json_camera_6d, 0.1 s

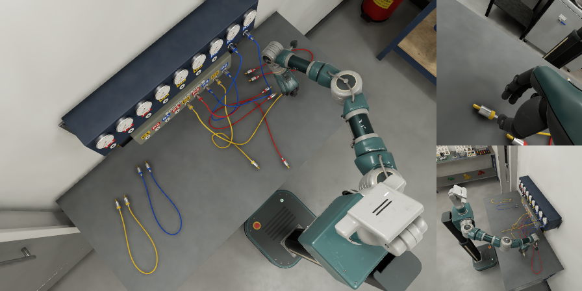R 312 -256 1357, 11 19 98, 65 73 -22, 24, tips 15 27 124, 24 66 125, 7 67 125, -10 40 66, -22 39 59. Base. Camera 1322, 0 -22 -97
{"arm": {"position": [0.312, -0.256, 1.357], "rotation": [0.757, -0.652, 0.045, 0.645, 0.733, -0.215], "gripper": 0.024, "thumb": [0.015, 0.027, 0.124], "index": [0.024, 0.066, 0.125], "middle": [0.007, 0.067, 0.125], "ring": [-0.010, 0.040, 0.066], "little": [-0.022, 0.039, 0.059]}, "base": [0.000, 0.000, 0.000]}

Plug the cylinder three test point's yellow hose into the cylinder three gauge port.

{"arm": {"position": [0.316, -0.260, 1.365], "rotation": [0.757, -0.652, 0.046, 0.645, 0.733, -0.215], "gripper": 0.024, "thumb": [0.015, 0.027, 0.124], "index": [0.024, 0.066, 0.125], "middle": [0.007, 0.067, 0.125], "ring": [-0.010, 0.040, 0.066], "little": [-0.022, 0.039, 0.059]}, "base": [0.000, 0.000, 0.000]}
